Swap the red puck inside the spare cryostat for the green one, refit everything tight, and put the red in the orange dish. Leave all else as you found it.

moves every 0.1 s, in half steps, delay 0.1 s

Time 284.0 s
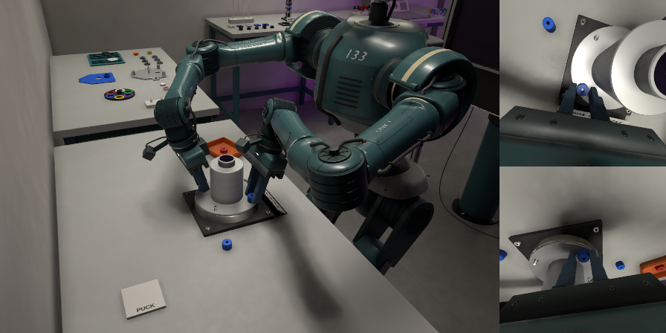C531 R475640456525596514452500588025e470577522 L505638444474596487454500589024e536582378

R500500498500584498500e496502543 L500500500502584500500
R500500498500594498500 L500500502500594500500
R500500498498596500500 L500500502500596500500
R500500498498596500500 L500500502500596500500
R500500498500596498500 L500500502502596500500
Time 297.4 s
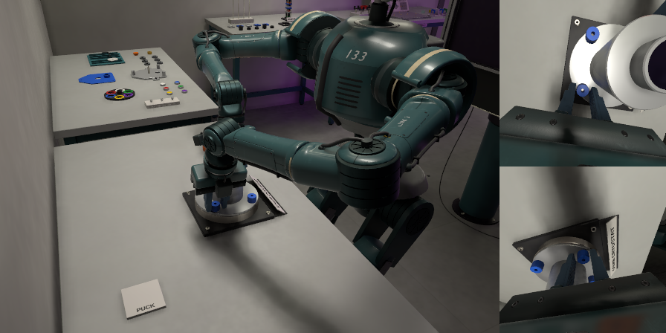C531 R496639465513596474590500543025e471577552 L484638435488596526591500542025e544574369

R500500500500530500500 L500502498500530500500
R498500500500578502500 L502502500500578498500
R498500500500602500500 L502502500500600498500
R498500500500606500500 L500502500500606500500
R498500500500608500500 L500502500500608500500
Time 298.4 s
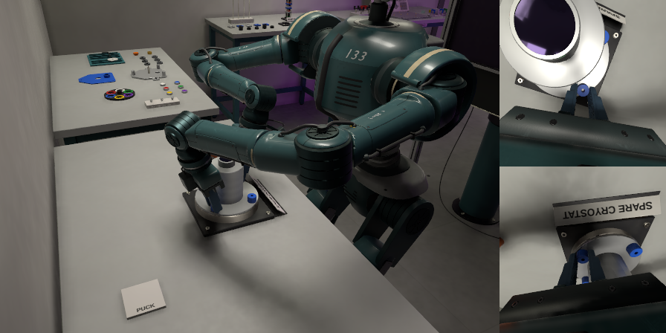C531 R496640465474596488545501411021e471586537 L484638435526596512544500410020e531575383

R500500500500490500510 L500502500500490500510
R500500500500432500507 L500502498500432500507
R500502500500396500500 L500500500500396500500
R500500500500384500500 L500498500500384500500
R502500500500384500500 L500498500500384500500e542494454
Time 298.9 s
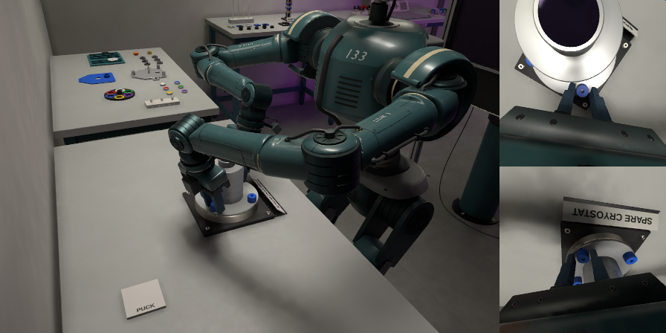C531 R496640465482596478578500437028e471585542 L484638435518596522577500437027e533576380

R500500500500386500500e502464544 L500500500500388500500
R500500500500390500500e500460524 L500500500500390500500
R500498498500392500500 L500500500500392500500
R500498500500406500497 L500500500500406500497
R500500502500442500500 L498500500500444500500
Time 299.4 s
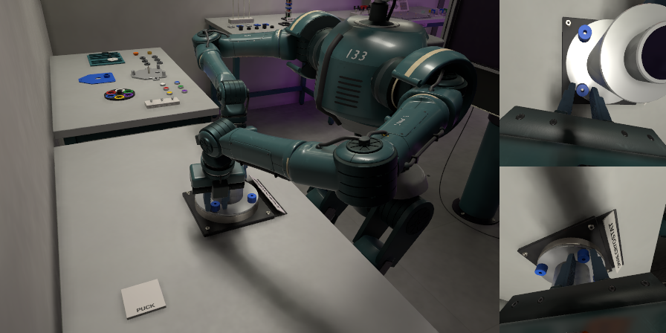C531 R496640465510596473594500533028e471576552 L484638435490596527595500532027e544574370

R500500500500490500474 L498498500500492500475
R502502500500546500500 L500500500500546500500
R498502498500588502500 L502500500500586498500
R498502498500604500500 L500500500500604498500
R498502500500606500500 L500500500500606500500
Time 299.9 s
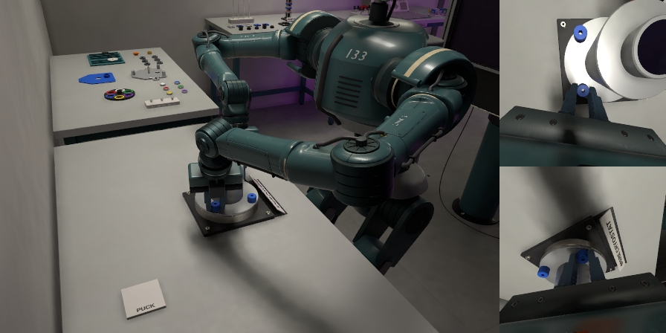C531 R496640465502596472600500507020e471577552 L484638435499596528600500505020e543574371

R498502500500610500500 L500500500500608500500
R498502500500614500500 L500500500500614500500
R498502498500616500500 L502500500502616500500
R498502500498614500505 L500500500502614500505
R498502500498580500500 L500500500500578500500
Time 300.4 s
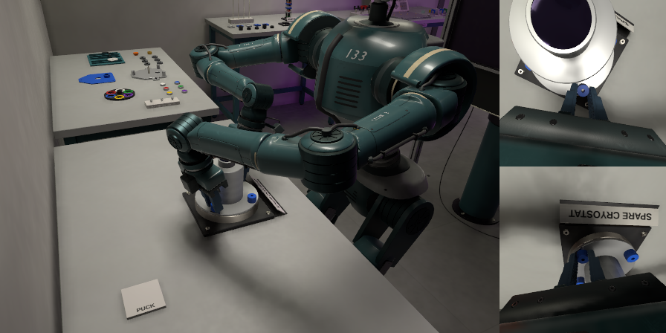C531 R496640465475596486548500412020e471586537 L484638435526596513547500412020e531576384

R498502500500536500500 L500500500500536502500
R500502500500510500500
hold
hold
R498502500500452500510 L500500500500452500510e516496478
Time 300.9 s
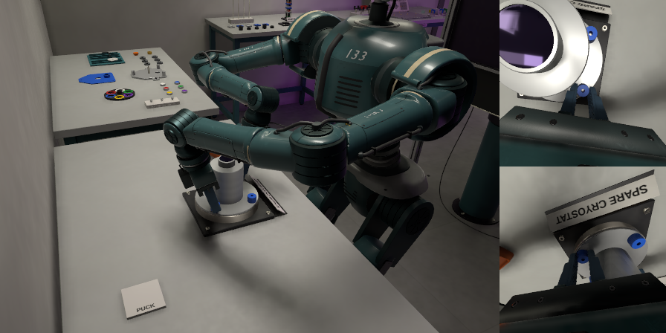C531 R496640465473596490533500406020e471588534 L484638435527596509532500405020e529576385

R498502500500404500508 L500500500500404500507
R500500498500384502500 L500500500500386500500
R502498500500384502500e501464558 L500500500500386500500
R500498500500388500500 L502500500500388500500
R498500500500392500500e503466534 L500500500500392500500
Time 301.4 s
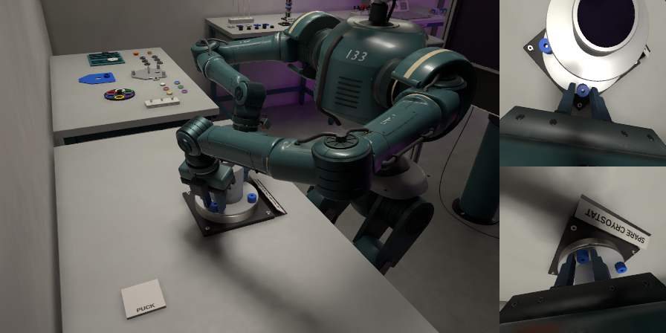C531 R496640465493596473597500474028e471580549 L484638435507596527596500473027e539575374

R500500500500392500500 L500500500500394500500
R500500500500394502496e498476504 L500500500502394500497
R500500500500420502500 L500500500502418500500e515486487
R500500500500460500474 L500500500500460498475
R500500500500514500500 L500500500500514498500
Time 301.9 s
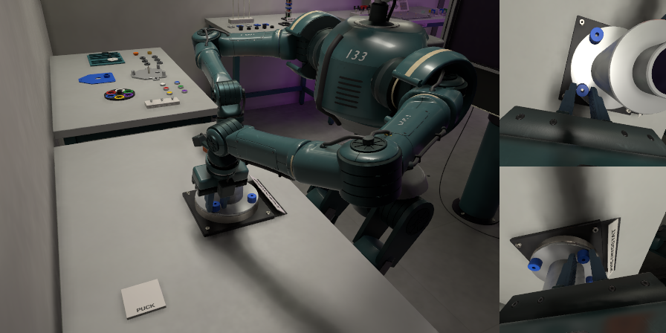C531 R496640465513596475588500547022e471575551 L484638435486596525589501546022e545573369

R498500500500566500500e503514508 L500500500500568500500
R498500500500596500500 L500500500500598500500
R498500500500606500500 L500500500500606500500
R498500500500610500500 L500500500500608500500
R498500500500612500500 L500500500500610500500
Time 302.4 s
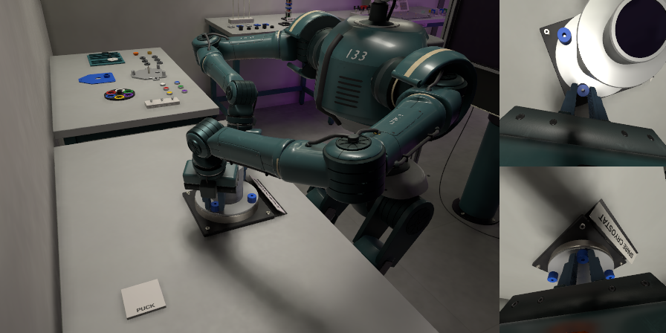C531 R496640465491596473595500470021e471580549 L484638435509596527595500468021e538575375

R498500500500614500500 L502500500500614500500
R498500500498616500500 L502500500500616500500
R500500500498602500505e503526440 L502500500500602500504
R500500500498562500500 L502500500500562500500
R500500500500510500510 L502500500500510500510
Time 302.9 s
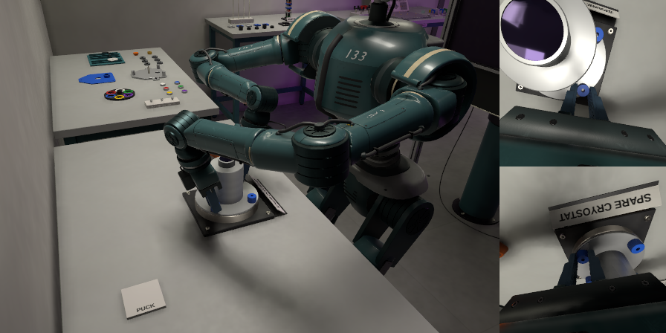C531 R496640465473596489538500408021e471587536 L484638435526596511537500407021e530575384

R500500500500450500507 L502500500500448500507
R500502500500404498500 L500502500500404500500e531502461
R500500500500386500500 L500502500500388500500
R502500500500386500500 L500500500500386500500
R502500500500390500500e502470548 L500500500500388500500
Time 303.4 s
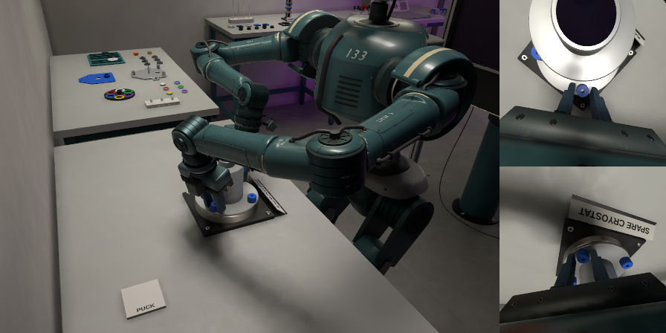C531 R496640465486596475587500450028e470582544 L484638435514596524586500449028e535575378

R500498498500392500500e501460530 L498500500500392500500e533488465
R500500500500394502500 L498498500500396500500
R500500500500398502497 L500498500500398500496
R500500500500428500500 L502500500500428500500
R500498500500468500475 L500500500502470500472
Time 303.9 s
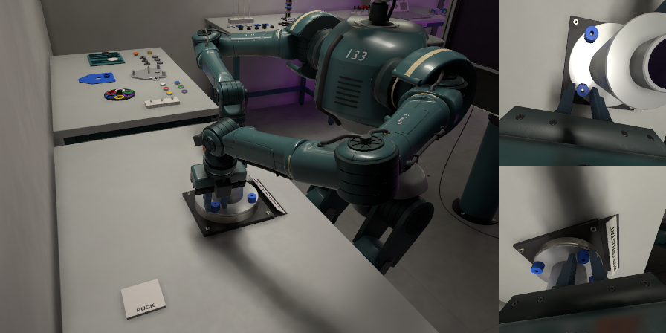C531 R496640465513596474589500545025e471575551 L484638435487596525590501544028e544573369

R500500500500524500500 L500500498500526498500
R498500500500574500500 L500502498500574498500
R498500500500600500500 L500502500500600500500
R498500500500606500500 L498500502502604500500
R498500500500608500500 L500500502500606500500
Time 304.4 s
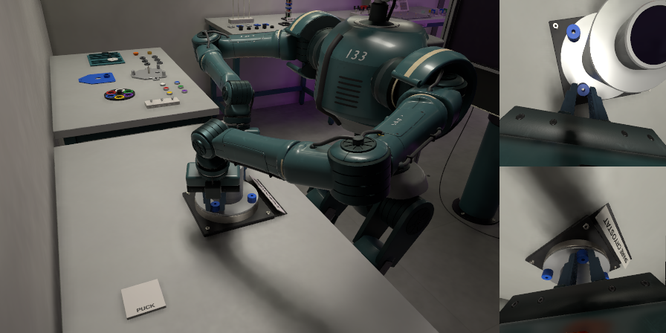C531 R496640465499596472600500495021e471577551 L484638434502596528600500493021e542574371

R498500500500612500500 L502500502500612500500
R498500500498616500500 L502500502500616500500
R498500500498616500500 L502500502500616500500
R500500500498594500504 L502500502500594500505e469492539
R500500500500552500500 L504500502500552498500
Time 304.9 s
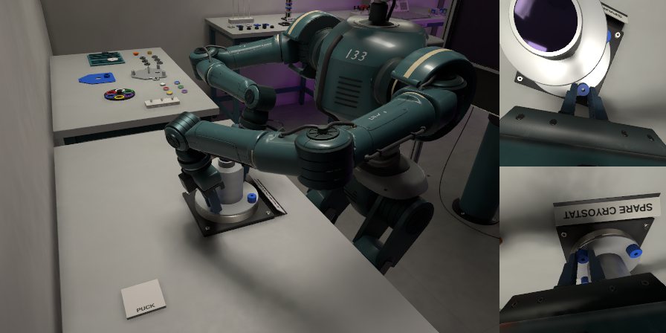C531 R496640465475596487546500411021e470585538 L483638435525596513546500411021e531576383

R500500500500496500510 L504500502500496500510
R500500500500438500507 L504500500500438500507
R500502500500398500500e496468563 L500500498500398500500
R500500500500386500500 L500500500500386500500e540496452
R502500500500386500500 L500500500500388500500
